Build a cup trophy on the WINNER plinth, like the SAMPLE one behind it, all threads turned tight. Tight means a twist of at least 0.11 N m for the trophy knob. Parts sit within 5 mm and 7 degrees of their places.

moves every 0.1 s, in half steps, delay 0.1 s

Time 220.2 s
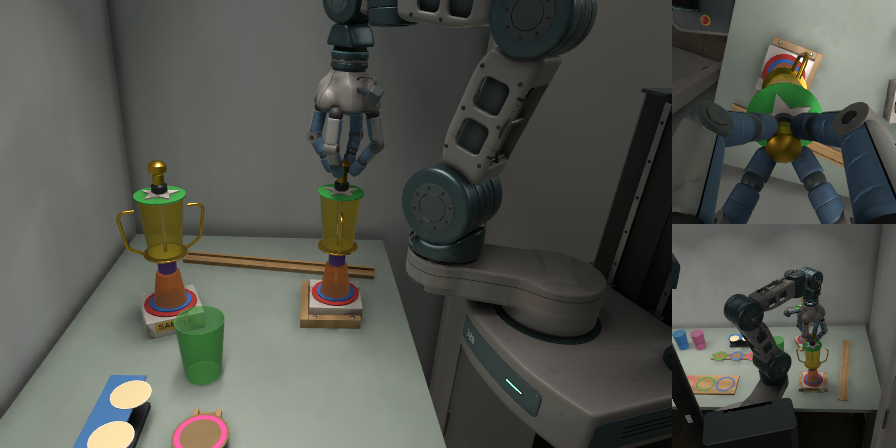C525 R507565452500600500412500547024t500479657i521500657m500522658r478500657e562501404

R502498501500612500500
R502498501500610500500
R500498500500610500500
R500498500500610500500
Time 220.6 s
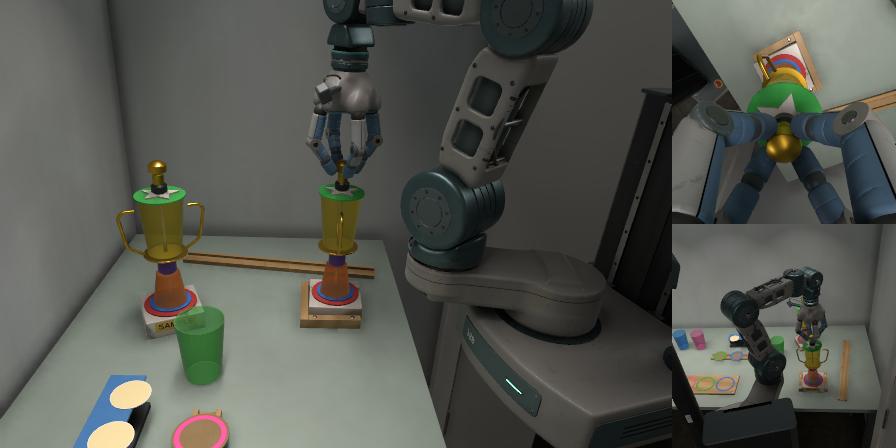C525 R507565452500600500482500598024t500479657i521500657m500522658r478500657e557500400

R500498500500610500500
R502498499500610500500
R502498499500610500500
R502498499500612500500
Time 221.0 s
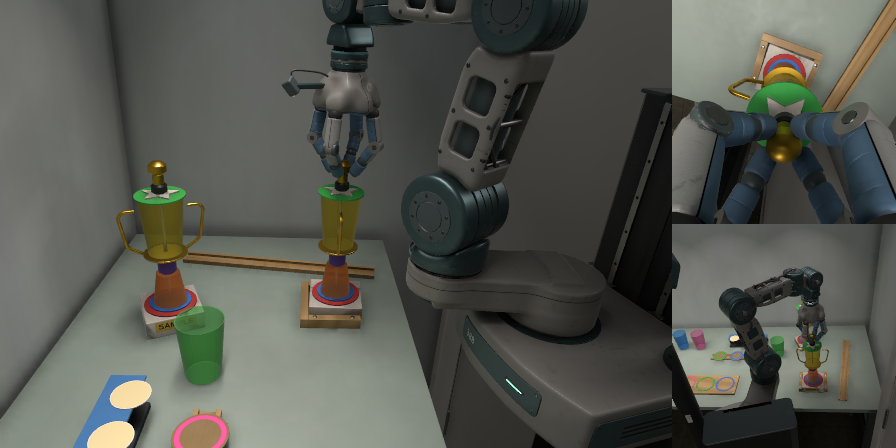C525 R507565452500600500549500587024t500479657i521500657m500522658r478500657e555499398

R502498499500612500500
R502498499500612500500
R499498498500612500500
R499496498500610500500
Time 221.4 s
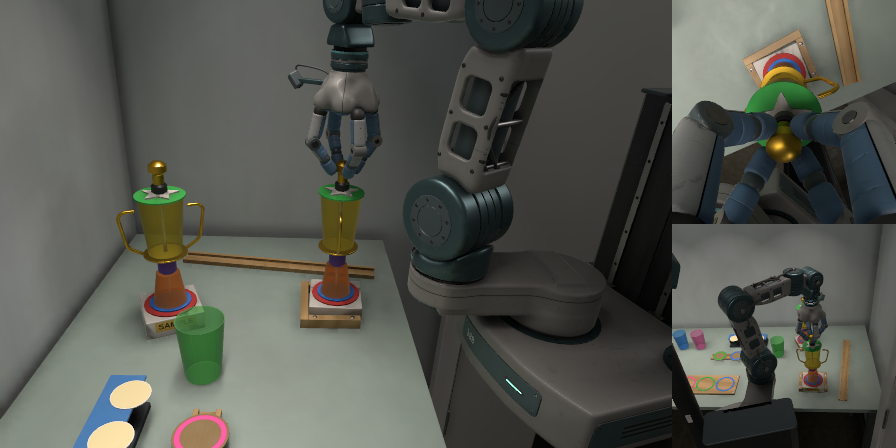C525 R507565452500600500599500517024t500479657i521500657m500521658r478500657e552499396

R502498499500588500500
R502498499502562499500
R499498498502534499500
Rm500482491
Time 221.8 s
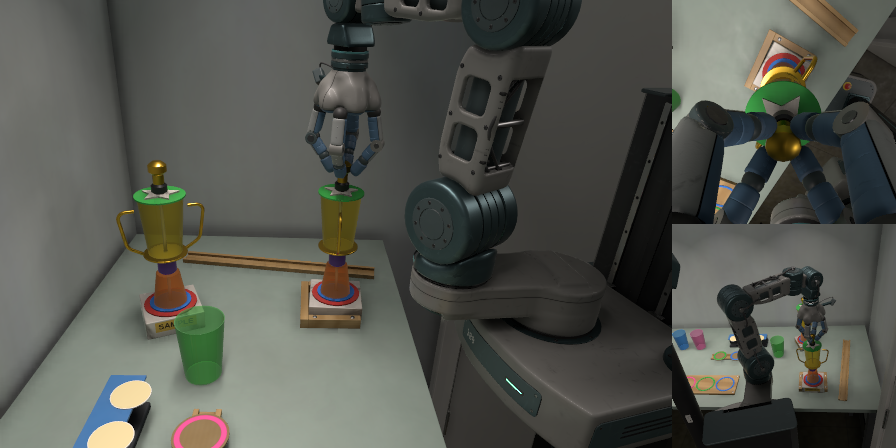C525 R507565452500600500596500472024t500478657i521500657m500521657r478500657e551499395

hold
hold
Rt500506497i488500495m500489495r511500495
Rt500501499i498500499m500498499r502500499
Rt500498500i502500500m500502500r498500500
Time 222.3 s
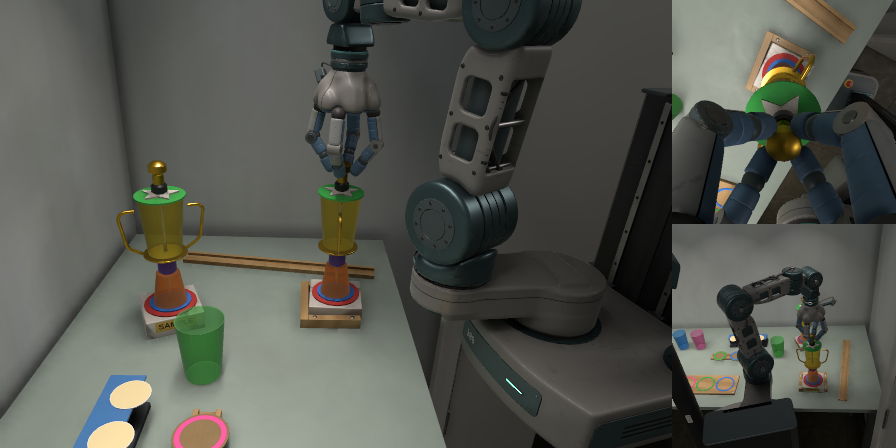C525 R507565452500600500596500471025t500478657i522500658m500522658r478500657e551499395

R500500500t500496500i504500500m500504500r496500500
Rt500495500i506500500m500507500r494500500
Rt500495501i506500500
Ri504500500m500504500
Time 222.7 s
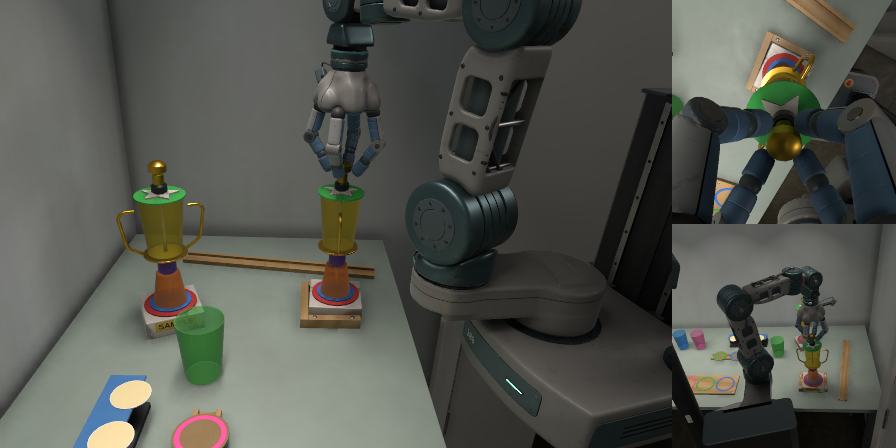C525 R507565452500600500595500470036t500473657i528500658m500528658r473500657e551499395

Ri501500500m500501500
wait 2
R500482500500492500500t500491500i509500500m500509500r491500500
R501462498500482500500t500489500i511500500m500510500r489500500
R502444493498472501500
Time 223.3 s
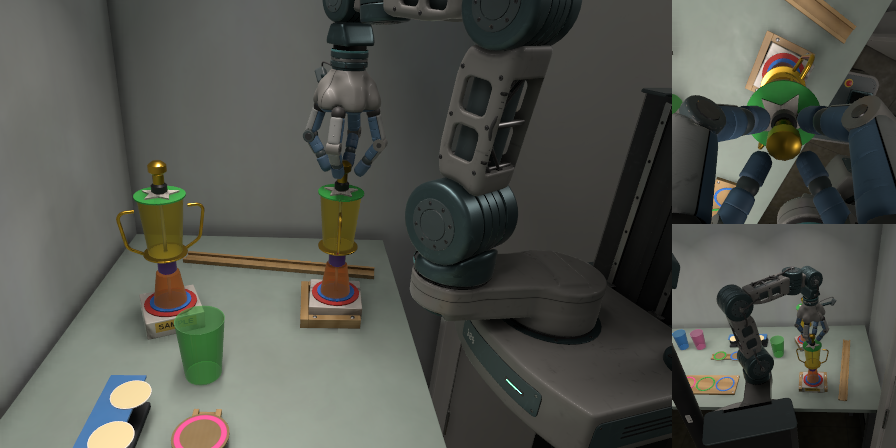C525 R507563452500600500596500472042t500469658i530500658m500531658r470500657e551499395

R507438483498468501500
R519444461500466500500e513502467
R532454434500464500500
R539462415500464500500
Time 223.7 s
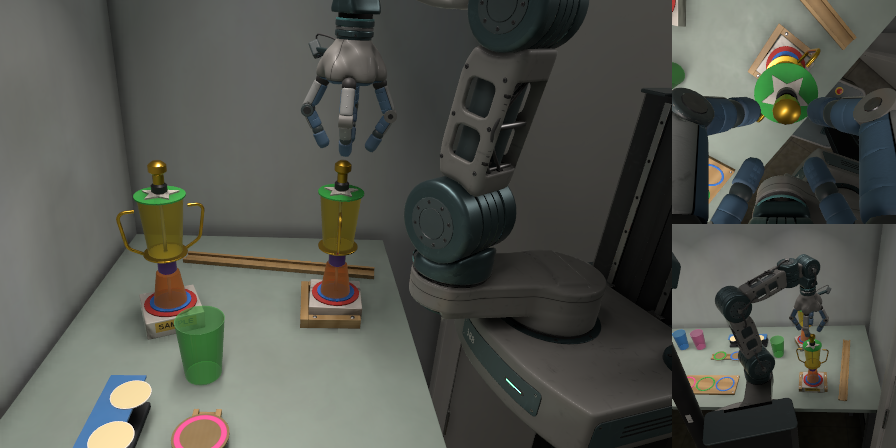C525 R510551447500600500600500496060t500460658i540500658m500539658r461500657e555499389

R541468414499468498500
R535474429499474498500
R525480444498480499500
R514490469
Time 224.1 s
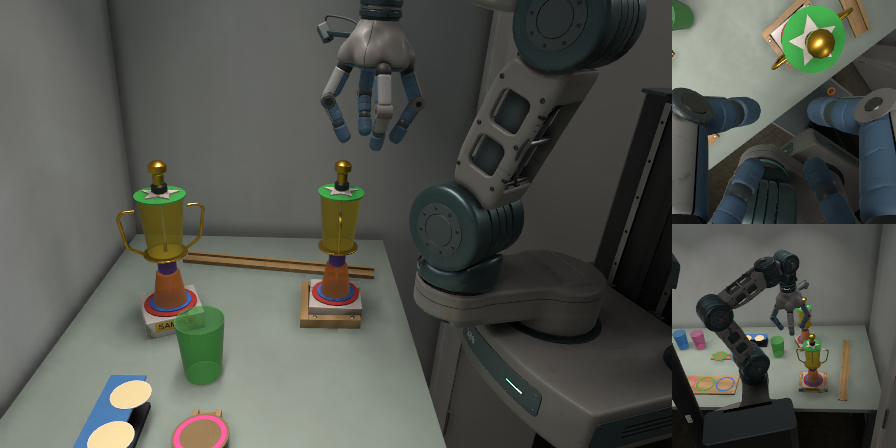C525 R517545432500600501599500517060t500460658i540500658m500539658r460500657e562502379

R503498491498496499500
hold
hold
hold
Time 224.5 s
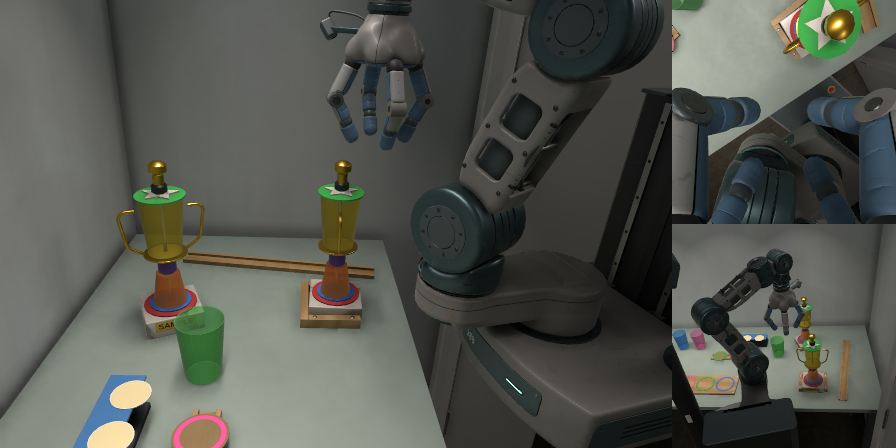C525 R519543428500600500598500522060t500460658i540500658m500539658r460500657e564503378

hold
hold
hold
hold
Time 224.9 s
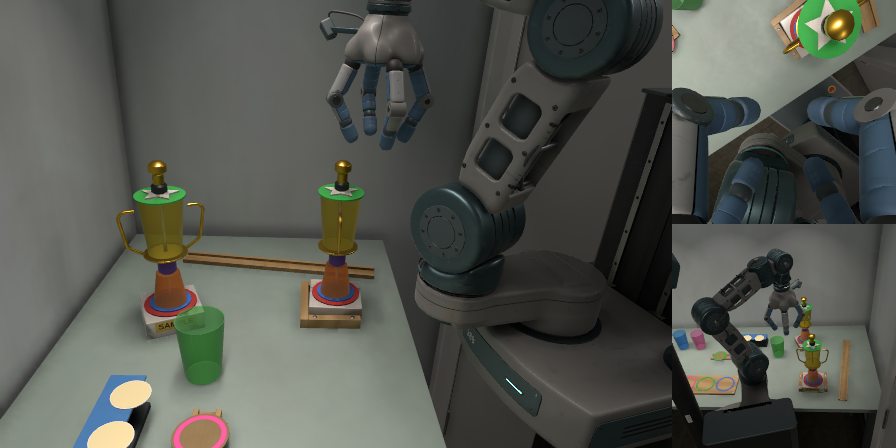C525 R519543428500600500598500521060t500460658i540500658m500539658r460500657e564503378

hold
hold
hold
hold
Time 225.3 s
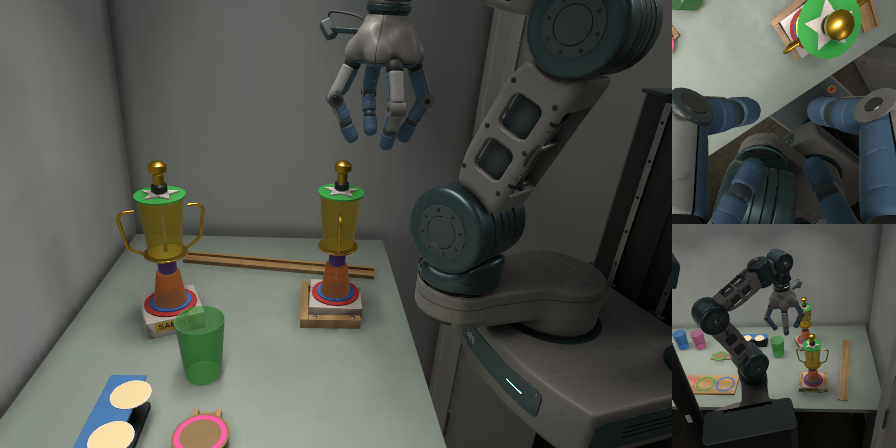C525 R519543428500600500598500521060t500460658i540500658m500539658r460500657e564503378

done
